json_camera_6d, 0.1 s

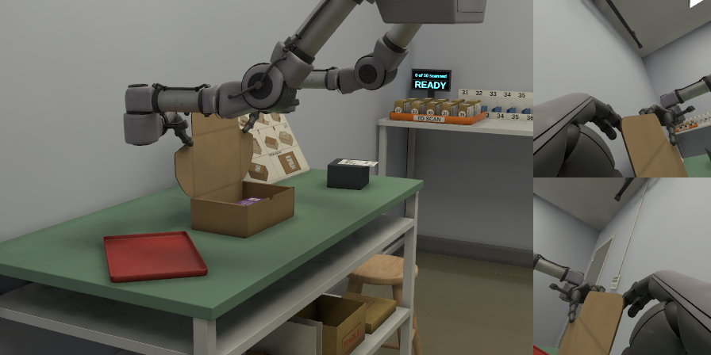R -83 -165 2092, -42 69 -59, -57 -70 -42, 74, tips 15 2 124, 25 91 126, 5 91 125, -11 40 66, -27 38 60. L -191 -127 1905, 40 40 83, 5 89 -46, 74, tips 15 -2 125, 25 -91 126, 5 -91 125, -11 -40 66, -27 -38 59. Base. Camera 1379, 0 -98 -21
{"right": {"position": [-0.083, -0.165, 2.092], "rotation": [0.709, -0.159, -0.687, -0.569, -0.704, -0.424], "gripper": 0.074, "thumb": [0.015, 0.002, 0.124], "index": [0.025, 0.091, 0.126], "middle": [0.005, 0.091, 0.125], "ring": [-0.011, 0.040, 0.066], "little": [-0.027, 0.038, 0.060]}, "left": {"position": [-0.191, -0.127, 1.905], "rotation": [0.915, -0.227, -0.334, 0.055, 0.889, -0.455], "gripper": 0.074, "thumb": [0.015, -0.002, 0.125], "index": [0.025, -0.091, 0.126], "middle": [0.005, -0.091, 0.125], "ring": [-0.011, -0.040, 0.066], "little": [-0.027, -0.038, 0.059]}, "base": [0.000, 0.000, 0.000]}

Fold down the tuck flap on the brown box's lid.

{"right": {"position": [-0.083, -0.165, 2.089], "rotation": [0.775, -0.114, -0.622, -0.497, -0.719, -0.486], "gripper": 0.074, "thumb": [0.015, 0.002, 0.124], "index": [0.024, 0.092, 0.126], "middle": [0.005, 0.091, 0.125], "ring": [-0.011, 0.040, 0.066], "little": [-0.027, 0.038, 0.060]}, "left": {"position": [-0.189, -0.128, 1.907], "rotation": [0.902, -0.154, -0.404, -0.034, 0.906, -0.421], "gripper": 0.075, "thumb": [0.015, -0.002, 0.125], "index": [0.024, -0.091, 0.126], "middle": [0.005, -0.092, 0.125], "ring": [-0.011, -0.040, 0.066], "little": [-0.027, -0.038, 0.059]}, "base": [0.000, 0.000, 0.000]}
